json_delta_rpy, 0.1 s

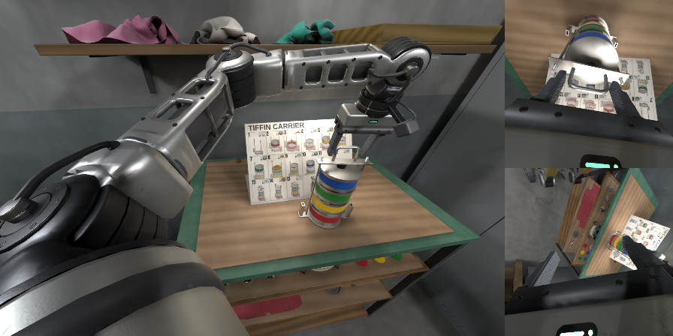R 222 -260 1267, 11 52 -85, -13 85 50, 110. L 544 191 1131, 16 18 -97, -73 69 0, 76. Base. Head 49 35. Camera 98 66 1353, 54 61 -58, 75 -66 0

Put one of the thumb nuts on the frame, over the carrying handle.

{"left": {"position": {"x": 0.0, "y": 0.1, "z": 8.3}}}
